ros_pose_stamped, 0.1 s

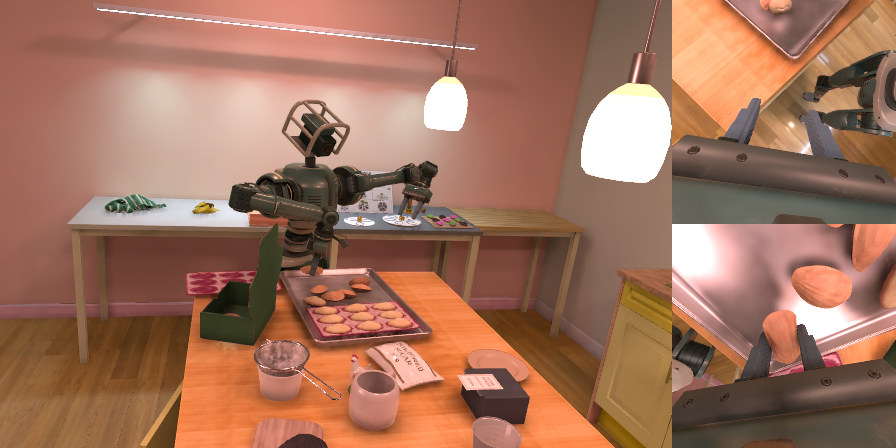R 344 -262 66, -15 -14 -98, 70 -72 0, 32. L 412 190 229, 0 -55 -84, -100 0 0, 58. Base. Camera 1527 -1468 730, -64 71 -28, 72 69 8
right_pose: {position: {x: 0.3444, y: -0.2624, z: 0.0664}, orientation: {x: 0.922, y: 0.374, z: -0.094, w: 0.036}}
right_gripper: {position: 0.0320}
left_pose: {position: {x: 0.4121, y: 0.1899, z: 0.2288}, orientation: {x: 0.677, y: -0.678, z: 0.201, w: 0.201}}
left_gripper: {position: 0.0576}
base: {forward: 0.0000, left: 0.0000, turn_left: 0.000}

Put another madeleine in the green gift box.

right_pose: {position: {x: 0.3442, y: -0.2625, z: 0.0714}, orientation: {x: 0.922, y: 0.374, z: -0.094, w: 0.035}}
right_gripper: {position: 0.0318}
left_pose: {position: {x: 0.4120, y: 0.1900, z: 0.2288}, orientation: {x: 0.677, y: -0.678, z: 0.201, w: 0.201}}
base: {forward: -0.0001, left: 0.0000, turn_left: 0.000}
